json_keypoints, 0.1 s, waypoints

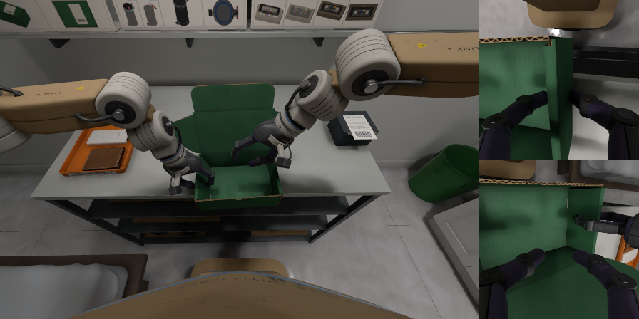R 382 -14 915, 2 54 -84, -3 84 54, 31, tips 0 -24 146, 0 23 147. L 360 113 819, 1 -25 -97, -7 97 -25, 20, tips 0 18 144, 0 -18 144. Base. Head 0 54. Camera 99 1 1312, 58 0 -81, 0 -100 0
{"right": {"points": [378.9, -79.4, 1015.4, 382.3, -35.9, 900.7, 380.8, 7.2, 928.4], "thumb": [0.0, -24.5, 145.7], "index": [0.0, 23.4, 147.3]}, "left": {"points": [358.4, 143.1, 935.1, 358.2, 132.6, 814.0, 361.0, 94.3, 823.8], "thumb": [0.0, 18.3, 144.3], "index": [0.0, -18.0, 144.0]}, "base": [0.0, 0.0, 0.000], "head": [-0.002, 0.944]}

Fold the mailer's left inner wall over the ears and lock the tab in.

{"right": {"points": [375.6, -86.3, 1015.1, 379.9, -34.2, 903.5, 379.3, 9.9, 938.2], "thumb": [0.0, -27.0, 145.4], "index": [0.0, 26.1, 146.8]}, "left": {"points": [359.2, 129.1, 934.9, 359.1, 124.4, 814.4, 360.8, 100.6, 817.7], "thumb": [0.0, 13.3, 142.8], "index": [0.0, -12.8, 142.9]}, "base": [0.0, 0.2, 0.000]}
